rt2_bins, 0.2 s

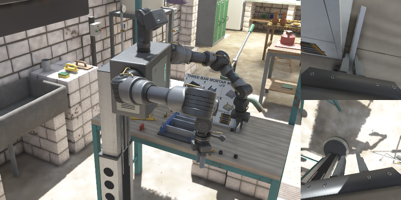R 402 -200 1072, 0 0 -100, 53 -85 0, 32. L 510 533 883, 4 27 -96, 99 -15 0, 12. Base. Camera 597 -1360 1933, -32 84 -43, 93 36 1

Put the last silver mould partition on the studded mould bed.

0 128 128 128 128 128 128 181 128 128 129 128 128 128 255 128 128 128
